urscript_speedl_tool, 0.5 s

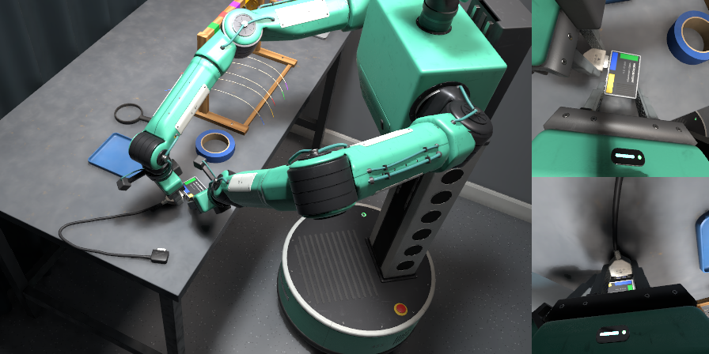R -151 1093 871, 20 97 17, -64 0 77, 39. L -76 1095 864, -38 80 47, 78 0 63, 55. Camera 1115, 6 75 66, 100 -8 0

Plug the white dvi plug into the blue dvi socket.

speedl(in_tool([-0.015, 0.001, 0.004, 0.00, 0.00, 0.00]), a=5) # right
rq_move(188) # right
speedl(in_tool([0.002, -0.004, 0.001, 0.04, 0.00, -0.05]), a=5) # left
rq_move(150) # left
